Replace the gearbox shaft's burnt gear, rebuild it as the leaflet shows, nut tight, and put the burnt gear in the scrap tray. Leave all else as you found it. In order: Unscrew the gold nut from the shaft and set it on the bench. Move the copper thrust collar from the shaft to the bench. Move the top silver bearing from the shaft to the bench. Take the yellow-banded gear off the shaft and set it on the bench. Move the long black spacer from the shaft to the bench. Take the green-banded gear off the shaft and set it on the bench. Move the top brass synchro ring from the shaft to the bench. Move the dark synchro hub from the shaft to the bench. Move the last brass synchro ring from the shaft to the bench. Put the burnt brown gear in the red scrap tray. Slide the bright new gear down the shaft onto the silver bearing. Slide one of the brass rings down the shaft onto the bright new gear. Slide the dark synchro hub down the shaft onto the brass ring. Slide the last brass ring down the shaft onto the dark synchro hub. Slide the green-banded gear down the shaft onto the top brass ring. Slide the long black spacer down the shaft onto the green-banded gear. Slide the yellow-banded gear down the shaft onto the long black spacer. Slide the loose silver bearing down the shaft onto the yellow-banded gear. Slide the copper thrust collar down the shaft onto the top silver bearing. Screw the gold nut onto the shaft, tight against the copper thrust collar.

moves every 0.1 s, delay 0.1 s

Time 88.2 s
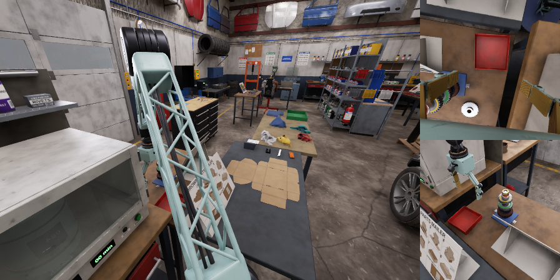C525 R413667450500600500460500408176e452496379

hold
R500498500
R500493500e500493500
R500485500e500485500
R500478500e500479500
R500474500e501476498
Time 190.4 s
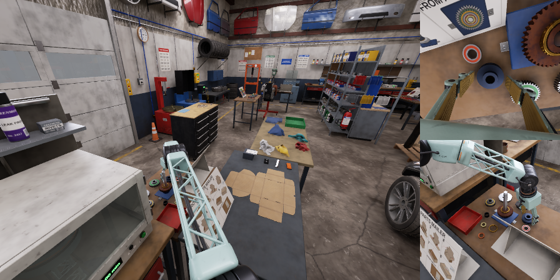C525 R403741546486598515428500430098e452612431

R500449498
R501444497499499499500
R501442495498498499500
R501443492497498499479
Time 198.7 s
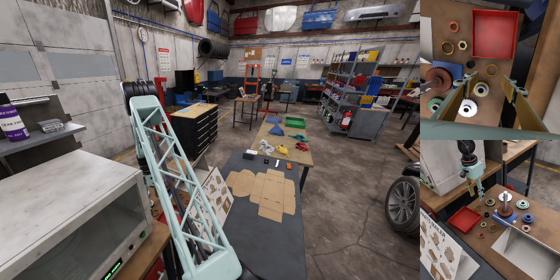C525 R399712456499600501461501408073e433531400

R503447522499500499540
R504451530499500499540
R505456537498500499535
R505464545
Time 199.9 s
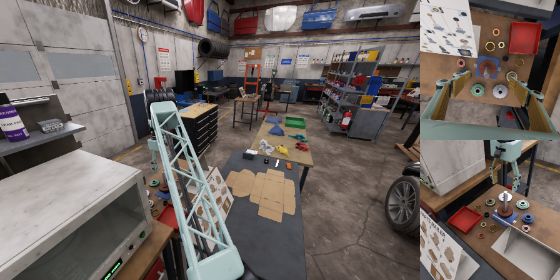C525 R405683505501600497461498408119e447540412

R501555504
R500560501
R500560501
R500558500
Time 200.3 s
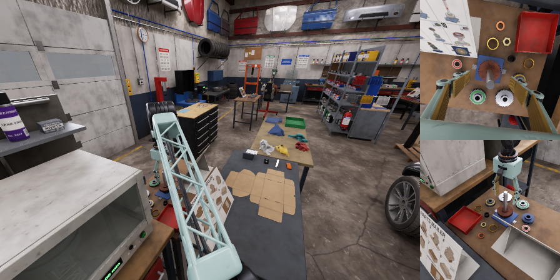C525 R406705507501600498461498408119e446554418

R500555500
R500547500
R500537500502500501500
R500525500
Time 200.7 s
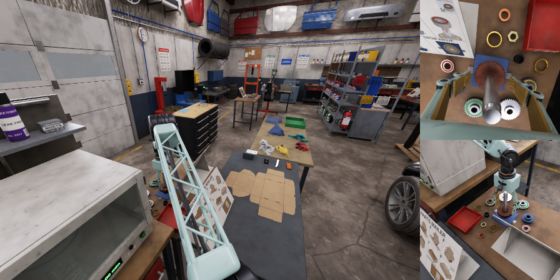C525 R406726507501600498461499408119e444569422

R500515500
R500506500
hold
hold
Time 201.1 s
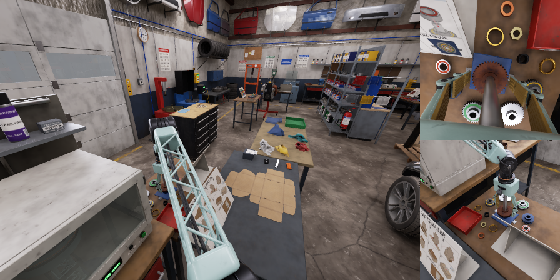C525 R406731507500600500461500408119e443573423

R500501500500500500473
hold
hold
hold
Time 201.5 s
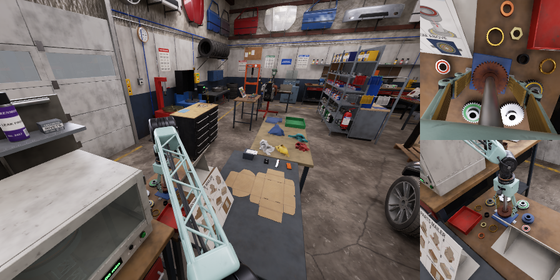C525 R406732507500600500461500408108e443573423

hold
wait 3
R500494500
R500487500
R500472501
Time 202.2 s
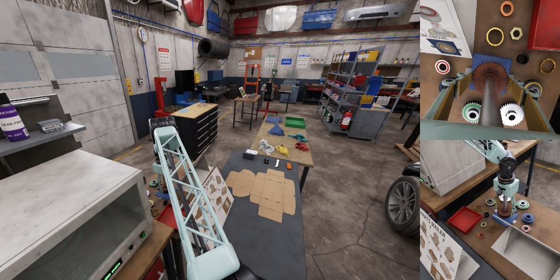C526 R406732506500600500461500408105e443573423

R500457501
R500446501
R500437500
R500433500
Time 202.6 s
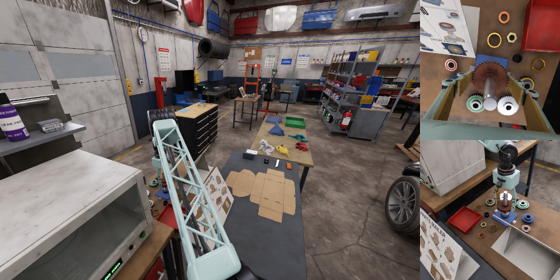C526 R406716507500600500461500408105e444562420

R500434500
R500438501
R501439500497500499500
R503451494498503500500
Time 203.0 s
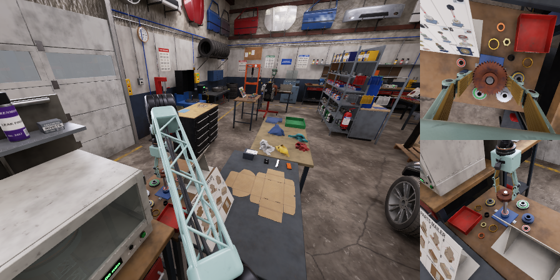C525 R406691507500600500461500408105e447545414

R507463484501505500500
R513480469500509500500
R518494456498513499500
R522503449498515499500
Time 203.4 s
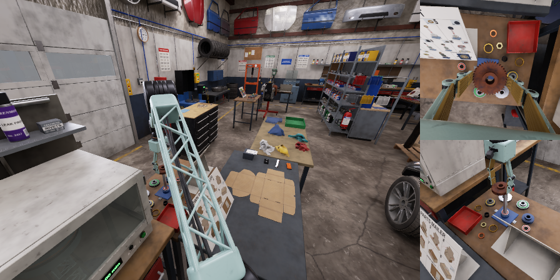C526 R410680498499600502451501413105e450531408

R522505447498515499500
R522508447497515499500
R522511449496515499500
R522516451496515499500
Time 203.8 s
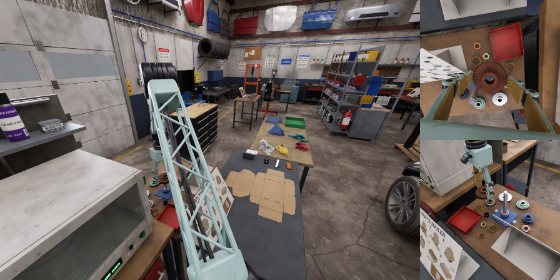C525 R419685476499600503433501426105e453516399

R521520452497515499500
R519525454497514498500
R518529457497512498500
R516536462497511499500
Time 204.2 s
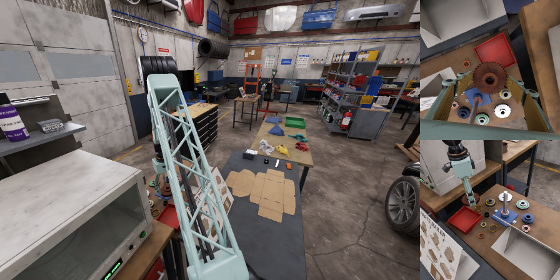C525 R427695456499600502418501442105e454511396

R514541467497509499500
R511544474498507499500
R507545482498505499500
R505539488498503499500
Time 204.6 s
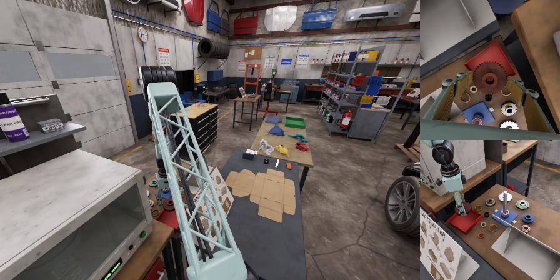C526 R433715444500600501412500453105e452519401

R502531494499502500500
R501520498
R501511499
hold
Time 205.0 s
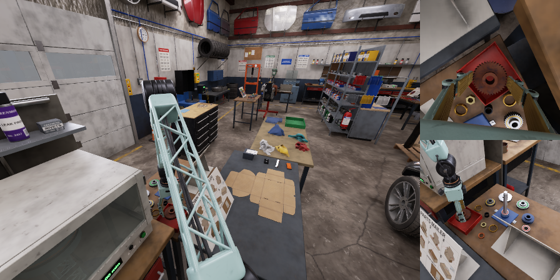C526 R434728441500600500411500455105e449531407

hold
R500496500
hold
hold
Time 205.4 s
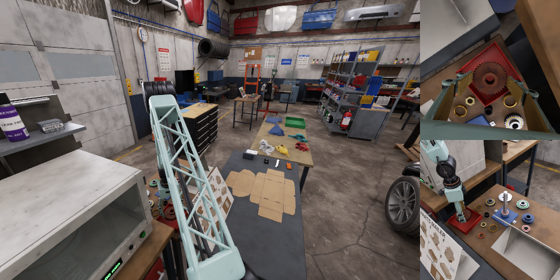C525 R434729441500600499411500455105e449532408

hold
R500502499
R500509499
R500519500
R500524500
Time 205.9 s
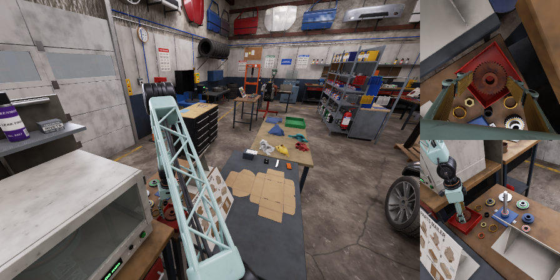C525 R433732441500600500411500455105e448534409

R500522500
R500514500
R501505499
R500508499501500500512
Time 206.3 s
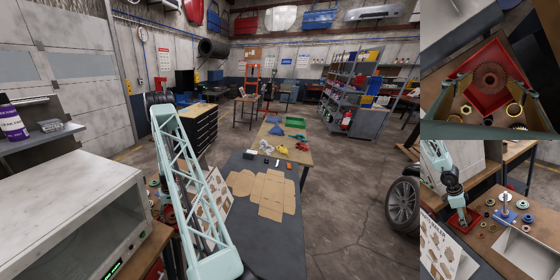C525 R433741442500600499411500455105e446543413

R500508499
hold
R500505500
hold
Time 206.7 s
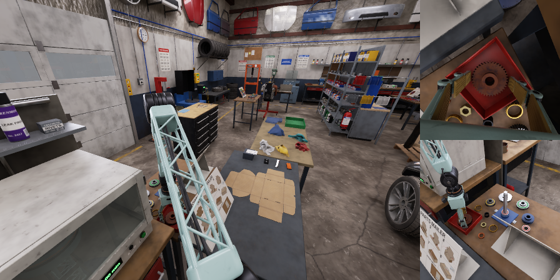C526 R433743441500600500411500455117e446544413

hold
hold
R500494500
R500486500
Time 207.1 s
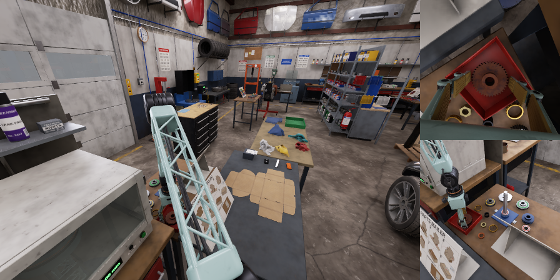C525 R433743441500600500411500455117e446544414

R500472500
R499461501500500500508
R494453504500498500500
R487451509500496500500
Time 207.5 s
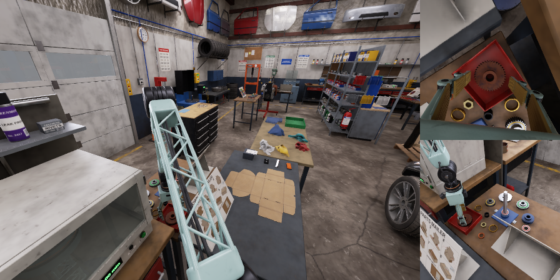C525 R433733442500600501411500455117e448535410

R475458519500494500500
R465469527500491501500
R458484532501489501500
R455494534502488501500
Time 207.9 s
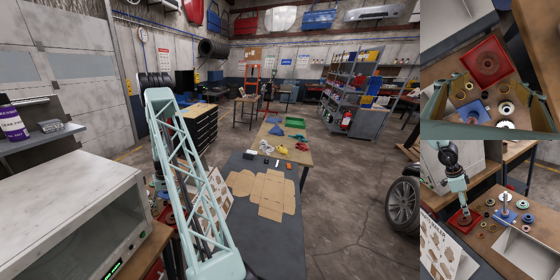C525 R424715449499600502415500447125e447524402

R453500534502488502500
R453501535503488503500
R454500535503487503500
R454500535503487503500
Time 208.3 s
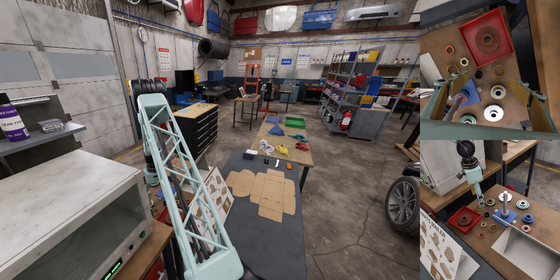C525 R405714463497600503426500433125e439531403

R454502535503488504500
R454501535504488504500
R453501535504488505500
R453502534503488505500
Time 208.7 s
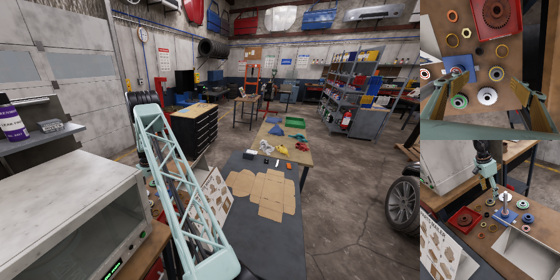C525 R386713477494600504439500421125e432542405

R455507534503488505500
R457514533504488504500
R463528527503491504500
R472538520503493504500
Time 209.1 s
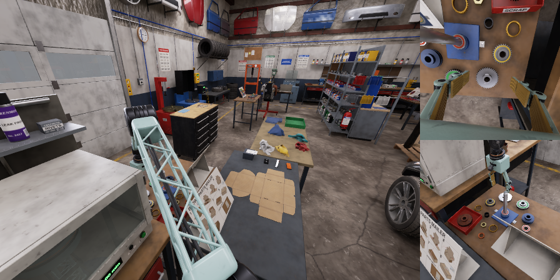C525 R368716491490599504454499411125e425559409

R484541513503496504500
R492535506
R498524502
R499515501
